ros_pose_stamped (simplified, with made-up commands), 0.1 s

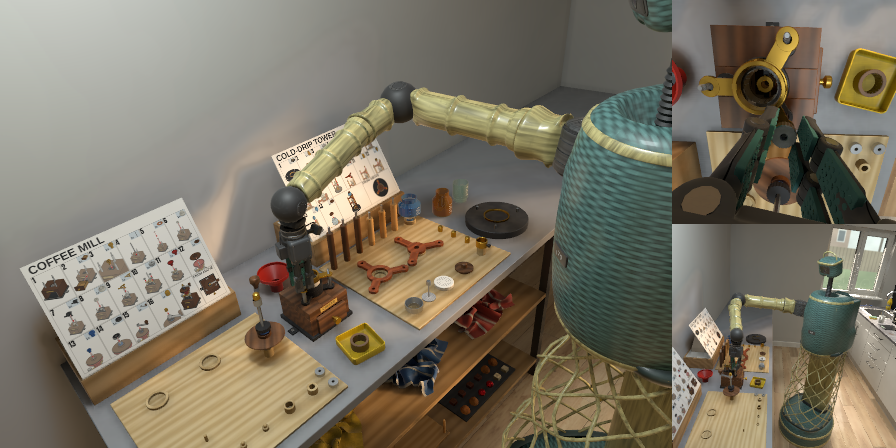R 763 -219 170, 2 0 -100, -46 89 -1, 23. Base. Camera 585 813 968, 6 -85 -52, -99 0 -11
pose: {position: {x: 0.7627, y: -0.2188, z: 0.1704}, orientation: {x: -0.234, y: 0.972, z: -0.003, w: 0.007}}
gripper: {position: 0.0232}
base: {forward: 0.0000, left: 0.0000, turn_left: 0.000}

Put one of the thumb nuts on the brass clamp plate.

pose: {position: {x: 0.7592, y: -0.2170, z: 0.1659}, orientation: {x: -0.234, y: 0.972, z: -0.003, w: 0.003}}
gripper: {position: 0.0198}
